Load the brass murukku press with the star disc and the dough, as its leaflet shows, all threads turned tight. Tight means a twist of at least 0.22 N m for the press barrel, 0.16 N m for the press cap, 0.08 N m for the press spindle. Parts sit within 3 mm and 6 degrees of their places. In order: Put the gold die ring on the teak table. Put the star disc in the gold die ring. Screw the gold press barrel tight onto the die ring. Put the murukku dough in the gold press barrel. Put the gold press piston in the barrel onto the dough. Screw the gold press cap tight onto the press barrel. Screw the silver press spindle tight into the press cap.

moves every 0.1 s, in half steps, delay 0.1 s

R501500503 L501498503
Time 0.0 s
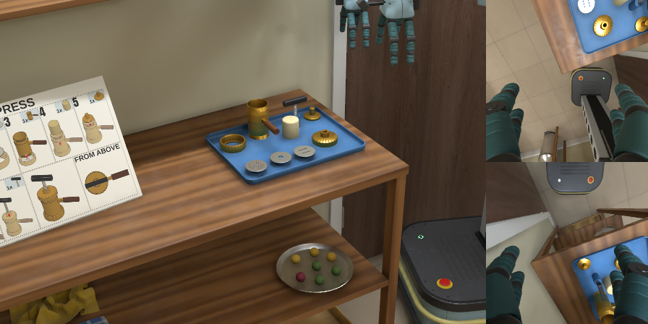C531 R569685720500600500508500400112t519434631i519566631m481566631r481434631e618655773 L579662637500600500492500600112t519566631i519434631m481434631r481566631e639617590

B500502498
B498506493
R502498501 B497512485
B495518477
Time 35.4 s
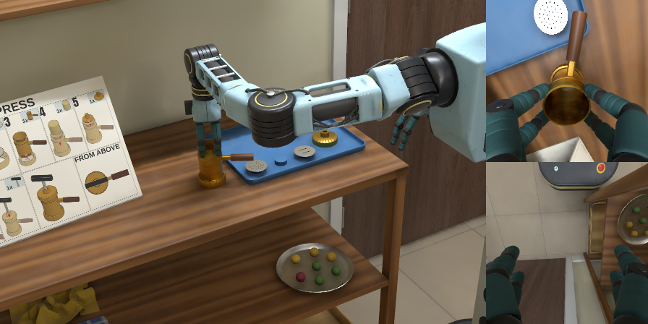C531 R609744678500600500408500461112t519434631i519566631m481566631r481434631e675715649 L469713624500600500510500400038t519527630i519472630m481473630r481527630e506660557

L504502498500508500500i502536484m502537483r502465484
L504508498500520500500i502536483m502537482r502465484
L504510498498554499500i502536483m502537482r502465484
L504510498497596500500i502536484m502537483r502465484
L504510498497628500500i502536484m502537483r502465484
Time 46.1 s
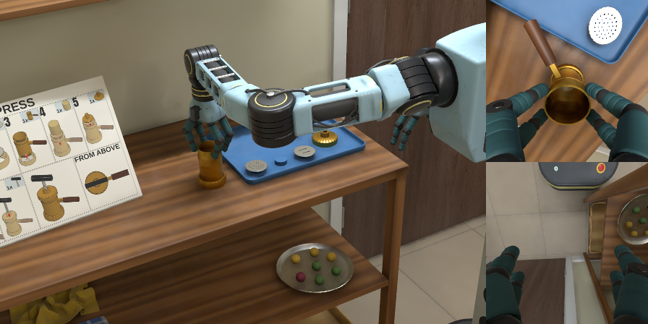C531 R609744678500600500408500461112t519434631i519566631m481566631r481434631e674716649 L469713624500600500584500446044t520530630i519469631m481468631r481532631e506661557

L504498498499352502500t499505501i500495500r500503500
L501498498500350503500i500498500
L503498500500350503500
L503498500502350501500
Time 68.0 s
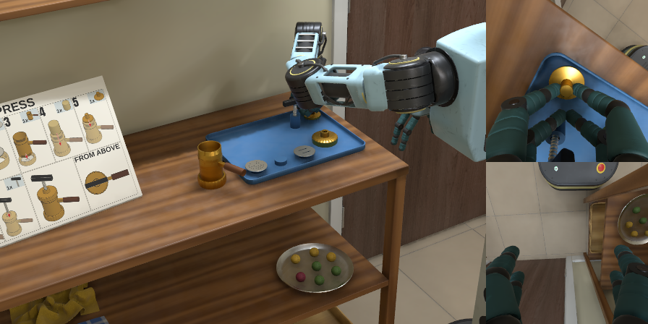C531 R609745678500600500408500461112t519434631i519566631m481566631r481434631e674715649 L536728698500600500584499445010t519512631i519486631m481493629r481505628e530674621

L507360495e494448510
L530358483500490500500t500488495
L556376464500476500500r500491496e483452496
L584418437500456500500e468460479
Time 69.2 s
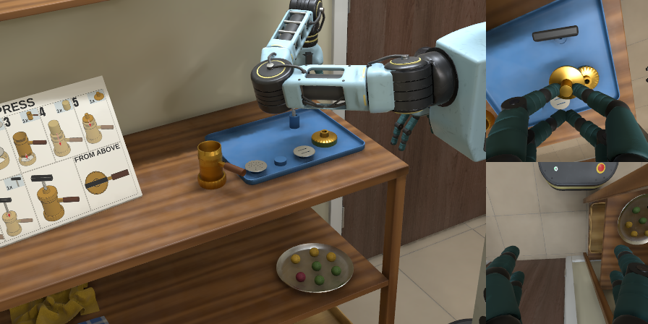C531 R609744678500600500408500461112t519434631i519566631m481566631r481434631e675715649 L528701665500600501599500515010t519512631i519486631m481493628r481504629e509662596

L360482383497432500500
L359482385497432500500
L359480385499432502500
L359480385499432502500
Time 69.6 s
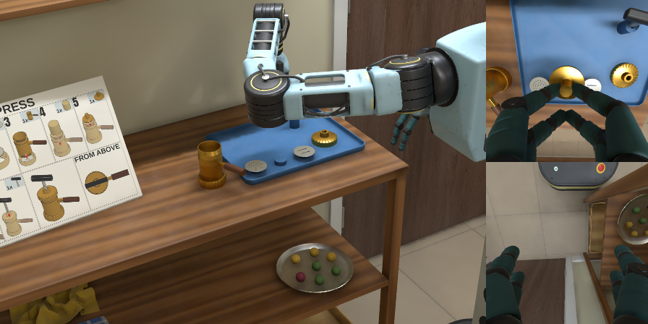C531 R609744678500600500408500461112t519434631i519566631m481566631r481434631e675715649 L506698648501600500586499551010t519512631i519486631m481493628r481504629e505659575

L362480385499432502500
L363484386499432502500
L373492394499436502500
L406518419499452502500
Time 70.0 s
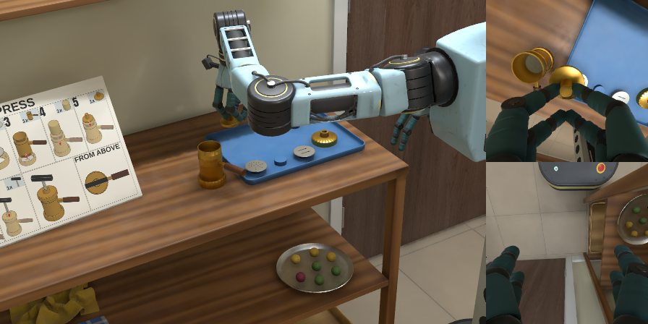C531 R609744678500600500408500461112t519434631i519566631m481566631r481434631e675715649 L483696630501600500562499579010t519512631i519486631m481493628r481504629e505656559

L443538450
L474536475
L491522489
L498508496500498503500t499489496i500521490
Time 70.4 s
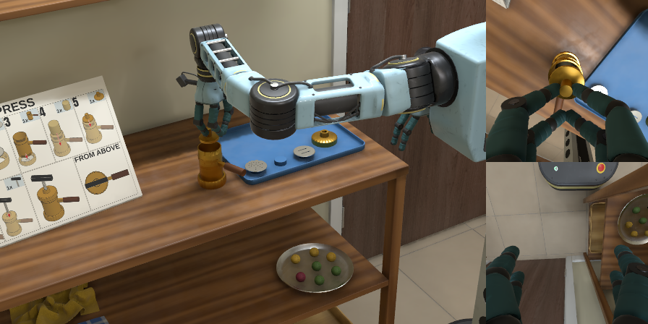C531 R609744678500600500408500461112t519434631i519566631m481566631r481434631e675715649 L473701622501600500549500587010t519512631i519486631m481493628r481504629e507654554

L503500497
hold
hold
hold
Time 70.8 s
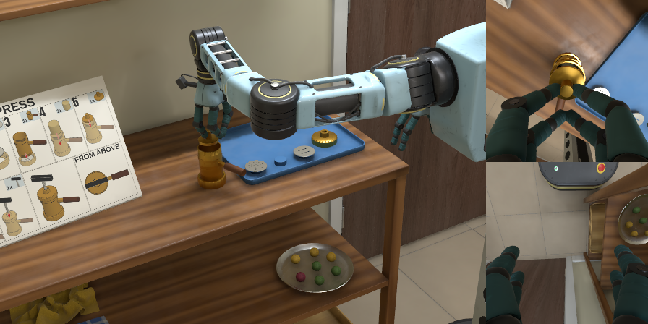C531 R609744678500600500408500461112t519434631i519566631m481566631r481434631e675715649 L473702621500600500548500588010t518513631i519486631m481493628r481504629e507654553

hold
L504498501
hold
hold
L503496500
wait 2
L503500500
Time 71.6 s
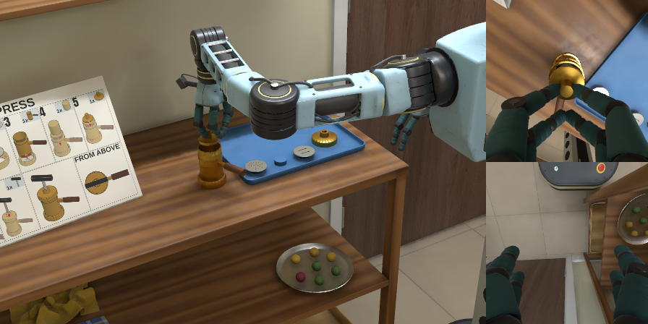C531 R609744678500600500408500461112t519434631i519566631m481566631r481434631e675715649 L473702622500600500548500588010t518513631i519486631m481493628r481504629e507654553

L503504500
L504508498
L503510497
L503510497
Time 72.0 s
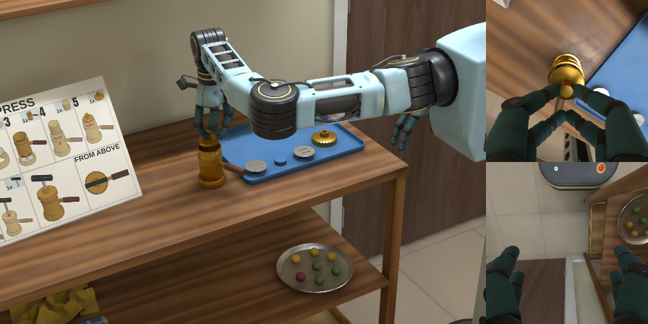C531 R609744678500600500408500461112t519434631i519566631m481566631r481434631e675715649 L473703622500600500548500588010t518513631i519486631m481493628r481504629e507654553

L501510498
L503510500
L503510500
L503510500
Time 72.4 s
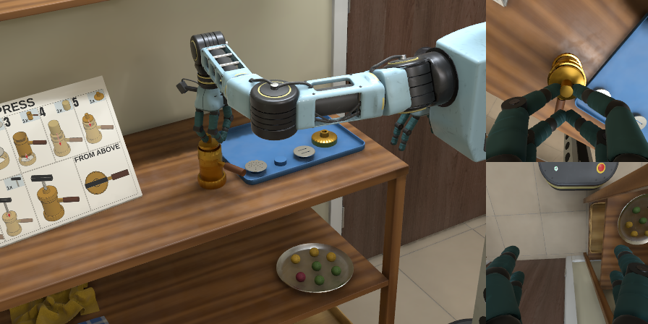C531 R609744678500600500408500461112t519434631i519566631m481566631r481434631e675715649 L473705622500600500548500588010t518513631i519486631m481493628r481504629e507655553

L504510498t501488495i499521490
L504510498i499521490
L504510498i499521490
L503510500i499521490
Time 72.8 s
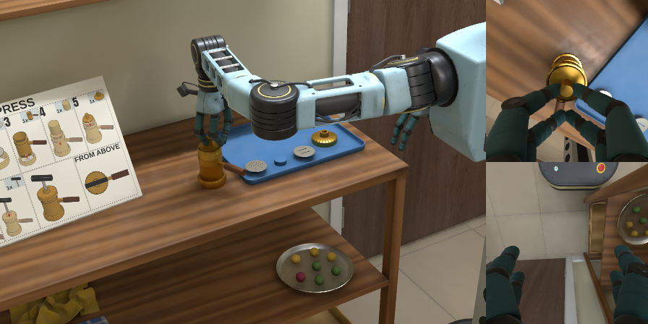C531 R609744678500600500408500461112t519434631i519566631m481566631r481434631e675715649 L473707622500600500548500588010t519513631i519486631m481493628r481504629e507655553

L503508500i499521490
L501508498t500494498i499511496m500505498r500495498
L501506498t499500500i500501500m500499500r500499500
Lt500502500i500498500m500498500r500502500
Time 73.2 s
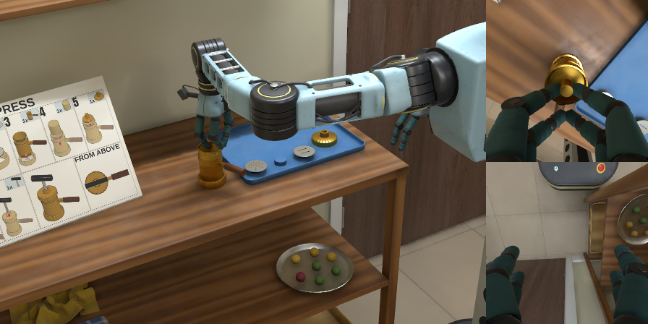C531 R609744678500600500408500461112t519434631i519566631m481566631r481434631e675715649 L473709622500600500548500588011t519513631i519486631m481493629r481505629e507655553

Lt500504500i500496500m500496500r500504500
Lt500505499i500495499m500495500r500509500
Li500497499m500493501r500510501
Lt500502500i500499500m500494502r500509502
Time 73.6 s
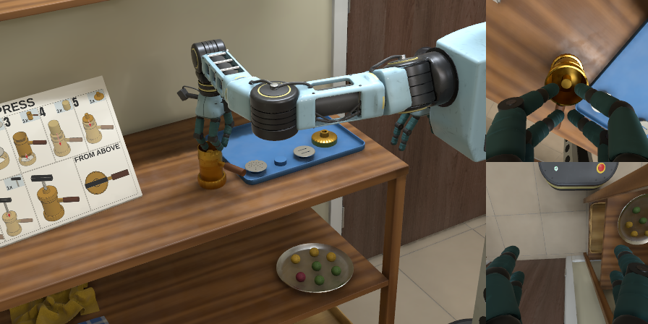C531 R609744678500600500408500461112t519434631i519566631m481566631r481434631e675715649 L473709622500600500548500588019t519518631i519482631m481488629r481510629e507655553

Lm500495502r500506502
Lr500504501
L510486503500496500500
L524464512500488500500
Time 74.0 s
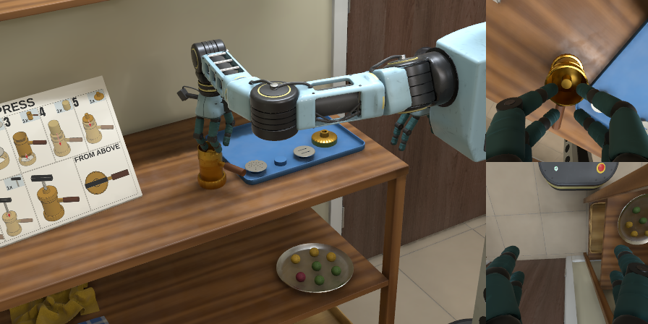C531 R609744678500600500408500461112t519434631i519566631m481566631r481434631e675715649 L473709622500600500548500588021t519519631i519481631m481483631r481517631e507655553

L552456531500472500500t500511500i500488500m500487500r500512500
L590468554500450500500t500523500i500477500m500476500r500524500
L620494572500432500500r500522500
L637516583500422500500
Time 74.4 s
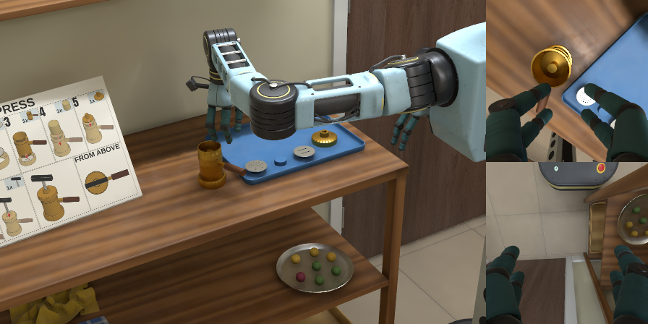C531 R609744678500600500408500461112t519434631i519566631m481566631r481434631e675715649 L482704627500600500532500595049t519533632i519468632m481469632r481531631e506655554

L644530586500416500500
L646538588501416498500
L646542588501414498500e497536588
L646544588501414498500e502536598
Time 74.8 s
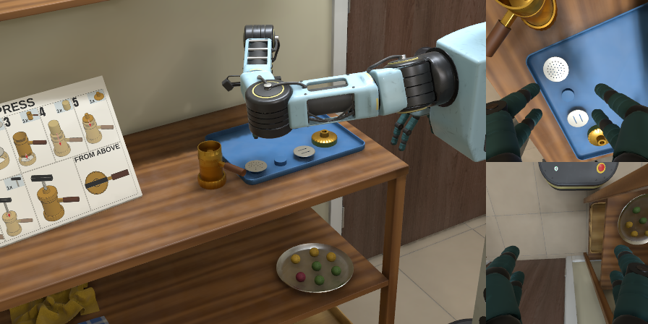C531 R609744678500600500408500461112t519434631i519566631m481566631r481434631e675715649 L504709641499600499487501599066t519541631i519459631m481459631r481541631e505659564

L646544588501414498500e508536606
L646544588501416498500
L637542583501420498500
L623538574502428501500
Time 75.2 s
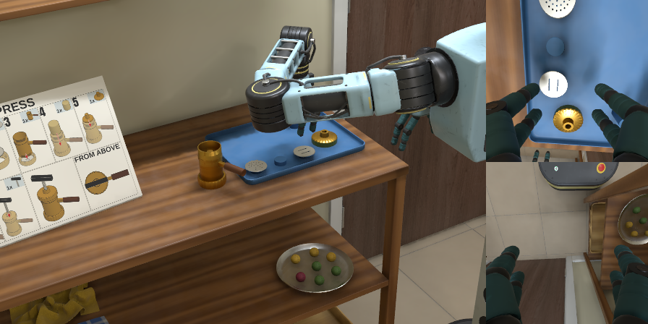C531 R609745678500600500408500461112t519434631i519566631m481566631r481434631e674716649 L527716656500600499444501583066t519541631i519459631m481459631r481541631e506665580

L599530559502442501500
L570520541503458500500
L543512523501474498500
L522506511
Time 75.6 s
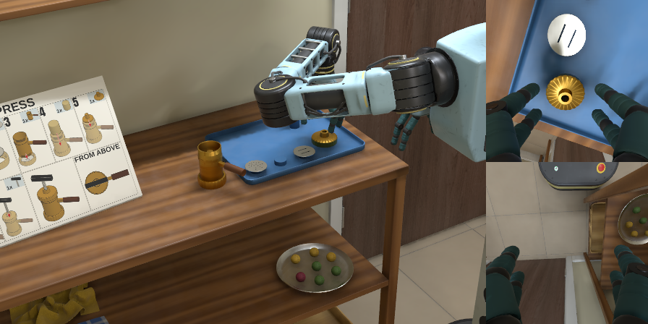C531 R609744678500600500408500461112t519434631i519566631m481566631r481434631e674716649 L542721665500600499421500562066t519541631i519459631m481459631r481541631e511671595

hold
hold
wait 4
L500498497
hold
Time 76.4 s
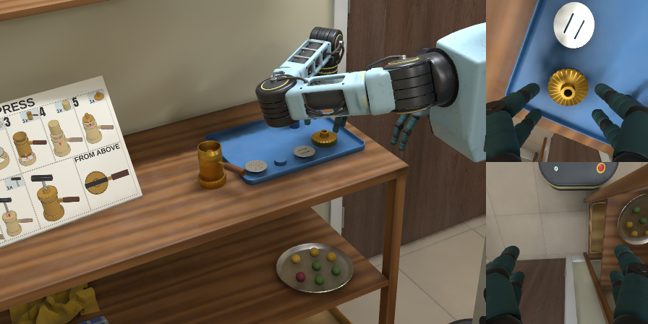C531 R609744678500600500408500461112t519434631i519566631m481566631r481434631e674716649 L543722666500600499419501559066t519541631i519459631m481459631r481541631e512672597

hold
hold
L501514498
L501530498
L501540498
